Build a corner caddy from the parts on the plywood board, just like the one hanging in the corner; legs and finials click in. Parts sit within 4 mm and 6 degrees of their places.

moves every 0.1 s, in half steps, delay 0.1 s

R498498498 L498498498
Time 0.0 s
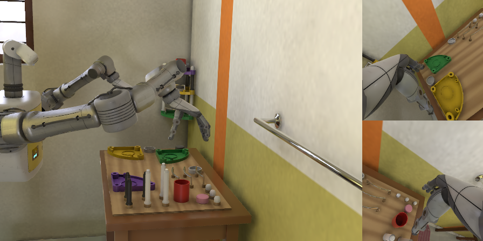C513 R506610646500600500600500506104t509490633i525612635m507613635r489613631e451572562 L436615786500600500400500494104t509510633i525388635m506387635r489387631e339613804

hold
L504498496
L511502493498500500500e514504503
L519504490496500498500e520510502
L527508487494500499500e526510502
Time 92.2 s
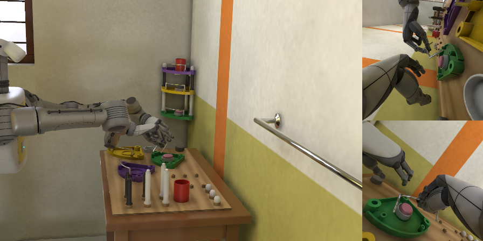C513 R478649752557581512579442517000t518549633i526557635m506555634r489546560e437596657 L487650783580558484487543590064t512489634i526409636m507410636r489457572e359628814

R482496496497476510500t501510496
R482498496497478510500t501510496
R484498496499480508500t501510496
R485498495499486506500t500508497i498494498m500498499
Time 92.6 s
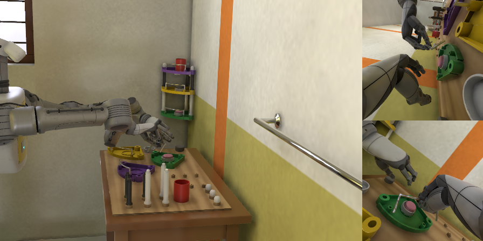C513 R474649752549585519579448532000t518549633i526557635m506555634r489546560e441593650 L487651783580558484487543590064t512489634i526409636m507410636r489457572e359628814

R490500497498492504500t500509497i498493498m500497499
R494500499500496502500t500505498i499495498m500499499
R498500498t500503499i499496499m501500500r500500501
Rt500503499
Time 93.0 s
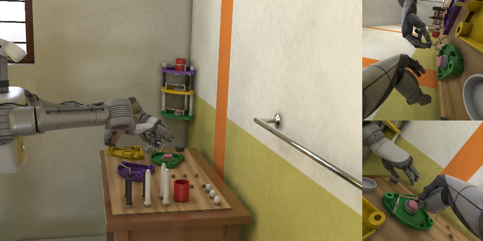C513 R472649752546586521578450537000t518548633i526557635m506555634r489546560e442592647 L487651783580558484487543590064t512489634i526409636m507410636r489457572e359628814

Rt500504499m500499500r500500502
Rt500504499r500499501
Rt500504499r500499501
Rt500505498
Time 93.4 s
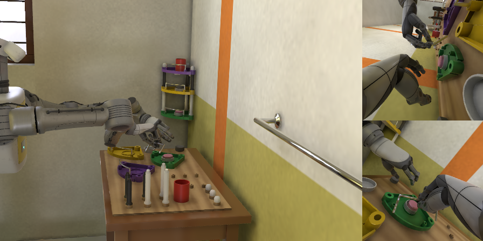C513 R472649752545586522578450537000t518547634i526557636m507556634r489546562e442593646 L487651783580558484487543590064t512489634i526409636m507410636r489457572e359628814

Rt500505498
Rt500505498i499495498
Rt500505499
Rt500505499
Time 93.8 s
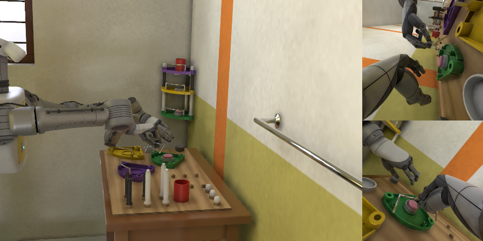C513 R472649752545586522578450537000t518547634i526557636m507556634r489545562e442593646 L487651783580558484487543590064t512489634i526409636m507410636r489457572e359628814

Rt500505499
R502498500t500505498
R506498503t500505498
R509498507t500505498e495498513
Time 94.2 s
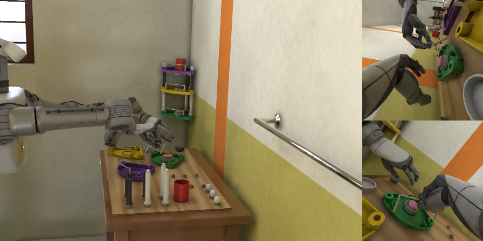C513 R473649752545586522578450537000t518547634i526557636m507556634r489545562e442593646 L487651783580558484487543590064t512489634i526409636m507410636r489457572e359628814

R513496511t500505498
R515496513
R515498513
R515500513t500505499
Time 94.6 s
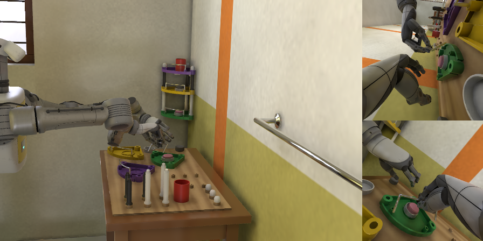C513 R476649755545587521578450537000t518547634i526557636m507556634r489545562e441592649 L487651783580558484487543590064t512489634i526409636m507410636r489457572e359628814

R517500512
R517502510
R511504507t500505498
R507506505t500505498
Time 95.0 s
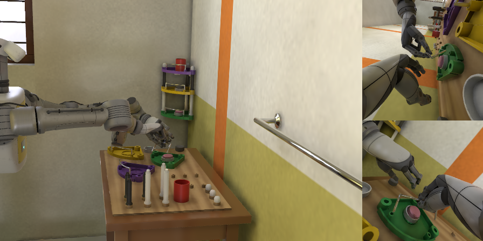C513 R480650758545587521578450537000t518547634i526557636m507556634r489545562e440594651 L487651783580558484487543590064t512489634i526409636m507410636r489457572e359628814

R504506502t500505498m500498499
Rt500505498
R498500498t500505498
hold
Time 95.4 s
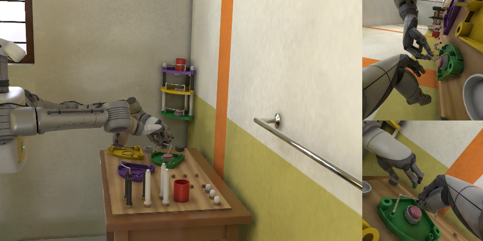C513 R481652758545587521578450537000t518547634i526557636m507555634r489545562e440596652 L487651783580558484487543590064t512489634i526409636m507410636r489457572e359628814

hold
R498498496t500505499
hold
hold
